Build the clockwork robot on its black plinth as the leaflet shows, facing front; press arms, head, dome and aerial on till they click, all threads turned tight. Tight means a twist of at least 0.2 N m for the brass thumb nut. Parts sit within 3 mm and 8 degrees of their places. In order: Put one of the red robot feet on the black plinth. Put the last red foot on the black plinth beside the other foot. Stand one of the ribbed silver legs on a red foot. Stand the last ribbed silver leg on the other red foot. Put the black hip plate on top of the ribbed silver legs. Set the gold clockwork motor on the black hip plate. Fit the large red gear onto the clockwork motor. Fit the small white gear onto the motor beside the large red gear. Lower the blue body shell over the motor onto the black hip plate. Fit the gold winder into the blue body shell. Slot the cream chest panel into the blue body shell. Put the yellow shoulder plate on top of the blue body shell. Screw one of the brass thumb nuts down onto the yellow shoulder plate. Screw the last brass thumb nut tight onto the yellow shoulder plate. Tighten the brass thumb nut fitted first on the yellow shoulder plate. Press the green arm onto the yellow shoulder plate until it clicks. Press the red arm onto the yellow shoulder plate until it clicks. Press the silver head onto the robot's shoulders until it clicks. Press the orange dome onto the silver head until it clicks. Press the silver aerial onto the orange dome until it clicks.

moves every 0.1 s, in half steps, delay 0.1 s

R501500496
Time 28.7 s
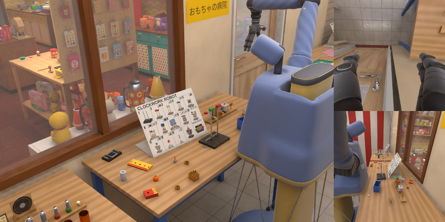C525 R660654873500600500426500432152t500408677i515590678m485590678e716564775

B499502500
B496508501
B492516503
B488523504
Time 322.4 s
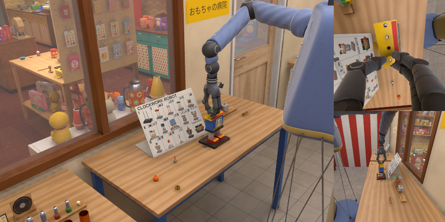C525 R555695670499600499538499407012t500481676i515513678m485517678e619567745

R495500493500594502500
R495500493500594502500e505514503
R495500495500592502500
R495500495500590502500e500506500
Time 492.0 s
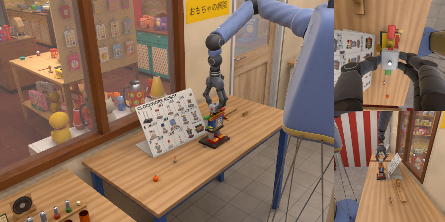C525 R560686674501600500571500429037t500471676i515531677m485530678e625559746

R500520498500500500500
R500500498
hold
R501502496
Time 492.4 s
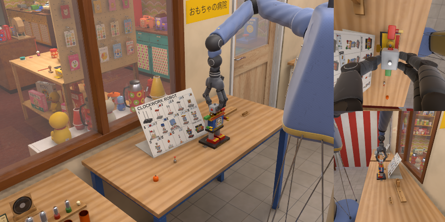C525 R560687674501600500571499429037t500471676i515531677m485530678e625559746

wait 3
R501500496t500522492i500483495m500482495
R501498496t500509498i500493499m500493499
Rt500499500i500501500m500501500
R501498496t500498500i500502500m500502500
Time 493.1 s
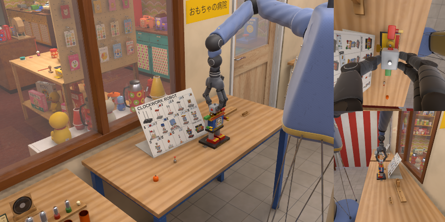C525 R560687674501600500571500429039t500470676i515531678m485531678e625559746

Rt500497500i500503500m500503500
Rt500497500i500504500m500504500
Rt500488500i500511500m500510500
Ri500509500
Rm500507500
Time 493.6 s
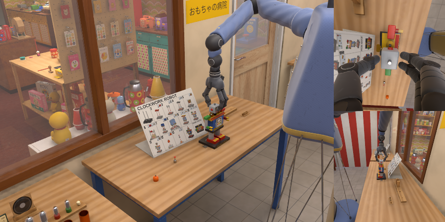C525 R560686674501600500571500429060t500458676i515541678m485540678e625559746

hold
R500496498t500504500i500496500m500495500
R500476498t500512500i500488500m500488500
R501456496i500488500m500488500
